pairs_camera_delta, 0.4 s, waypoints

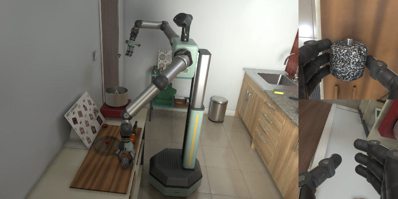R -214 -456 2228, -32 89 34, 24 42 -88, 19, tips 0 -19 145, 23 17 147, 0 18 147, -23 17 146. L -152 392 1416, -6 94 33, -99 -8 7, 49, tips 0 33 144, 23 -33 146, 0 -33 147, -23 -32 146. Base. Camera 1016, 5 -90 -43

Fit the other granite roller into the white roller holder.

R: position x=+0 y=+0 z=+0 rotation rx=+0.2 ry=+0.4 rz=+0.3 grip=+1 thumb thumb_x=+0 thumb_y=+0 thumb_z=+0 index index_x=+0 index_y=+0 index_z=+0 middle middle_x=+0 middle_y=+0 middle_z=+0 ring ring_x=+0 ring_y=+0 ring_z=+0 | L: position x=-1 y=-48 z=-3 rotation rx=+0.6 ry=+0.1 rz=+0.1 grip=-15 thumb thumb_x=+0 thumb_y=-32 thumb_z=-12 index index_x=+0 index_y=+18 index_z=-4 middle middle_x=+0 middle_y=+19 middle_z=-5 ring ring_x=+0 ring_y=+18 ring_z=-4 | base forward=+0 left=+0 turn_left=+0.0
